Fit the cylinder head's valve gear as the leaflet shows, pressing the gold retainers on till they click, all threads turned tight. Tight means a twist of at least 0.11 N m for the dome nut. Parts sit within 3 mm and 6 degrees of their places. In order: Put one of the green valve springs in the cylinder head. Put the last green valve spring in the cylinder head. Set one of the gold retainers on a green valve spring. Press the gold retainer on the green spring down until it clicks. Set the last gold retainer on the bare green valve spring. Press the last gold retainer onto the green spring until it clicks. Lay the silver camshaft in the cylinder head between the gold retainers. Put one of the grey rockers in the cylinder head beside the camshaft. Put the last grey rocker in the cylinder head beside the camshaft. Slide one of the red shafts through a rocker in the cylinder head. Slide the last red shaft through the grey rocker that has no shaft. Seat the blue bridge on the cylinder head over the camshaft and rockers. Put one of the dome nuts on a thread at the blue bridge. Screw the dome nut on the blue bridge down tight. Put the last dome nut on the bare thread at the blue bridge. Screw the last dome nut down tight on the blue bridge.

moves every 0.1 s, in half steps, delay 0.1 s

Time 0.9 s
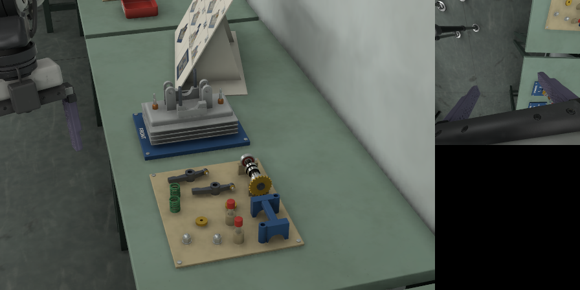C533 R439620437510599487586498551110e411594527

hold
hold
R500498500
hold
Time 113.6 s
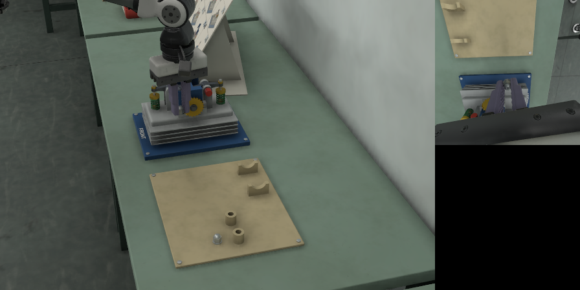C533 R479668562501600500415501447013e390596566

R492474596502452500500
R494488578500460500500
R496502555500472500500
R498506529502486500500
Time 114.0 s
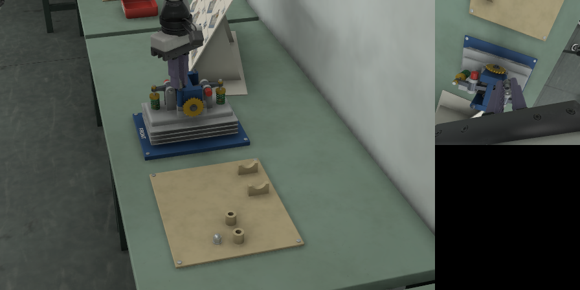C533 R478665579501600500434501424013e389595565

hold
hold
hold
hold
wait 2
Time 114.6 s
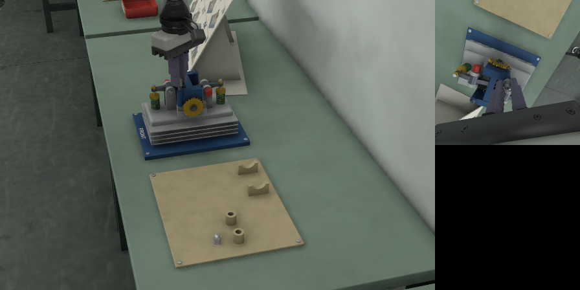C533 R478666580501600501436502423013e389595565

R502502500
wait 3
R500502498
R500504498498500502500
R500506500
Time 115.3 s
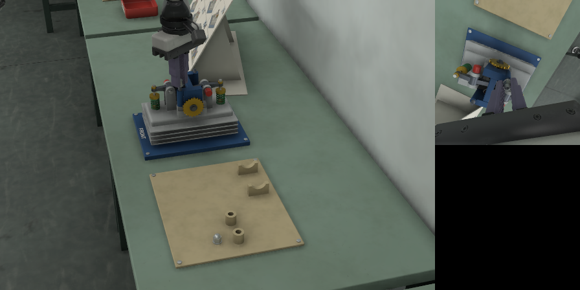C533 R478666580501600501436501423013e390595566

R500508500
R500508500
R500508500
hold
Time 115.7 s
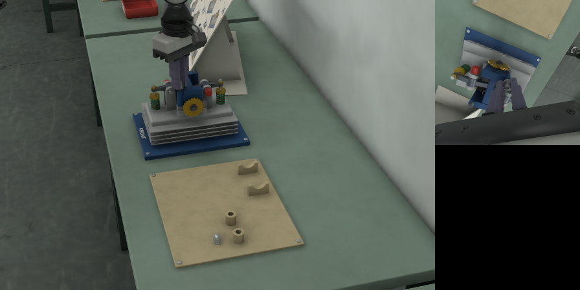C533 R478667580500600501436500423013e390596566

hold
R500502500500548500500
R500502500500598500500
R500502500500618498500
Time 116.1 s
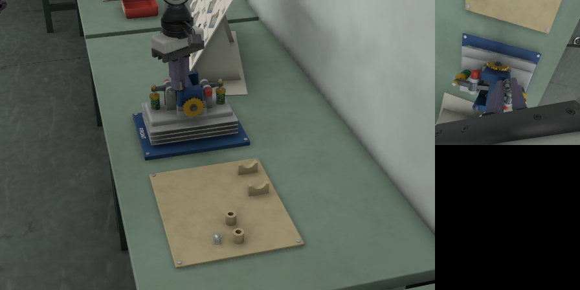C533 R478668580500600501420500440013e390597566

R500502500500618498500
R500502500500618500500
R500502500500620500500
R502502500500620498500
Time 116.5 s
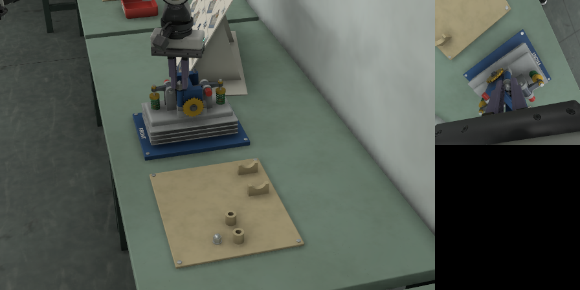C533 R478668580500600501403500523013e389602568

R502502500500620500500
R502502500500618500500
R502502500500618498500
R502502500500620498500
